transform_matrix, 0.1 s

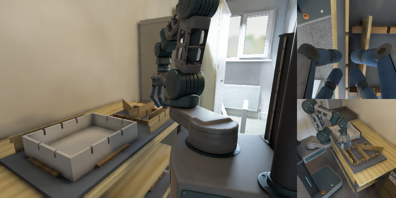R 261 -302 973, 0 0 -100, 49 -87 0, 28, tips 0 -24 157, 23 0 156, 0 23 156, -23 0 156. Base. Camera 128 502 1189, 24 -94 -23, -97 -25 -1
matrix: 0.872 0.490 -0.001 0.261 0.490 -0.872 0.003 -0.302 0.001 -0.003 -1.000 0.973; gripper: 0.028; thumb: 0.000 -0.024 0.157; index: 0.023 0.000 0.156; middle: 0.000 0.023 0.156; ring: -0.023 0.000 0.156
base: 0.000 0.000 0.000

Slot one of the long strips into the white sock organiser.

matrix: 0.876 0.482 -0.001 0.261 0.482 -0.876 0.003 -0.302 0.001 -0.003 -1.000 0.967; gripper: 0.022; thumb: 0.000 -0.021 0.157; index: 0.021 0.000 0.157; middle: 0.000 0.021 0.157; ring: -0.021 0.000 0.157
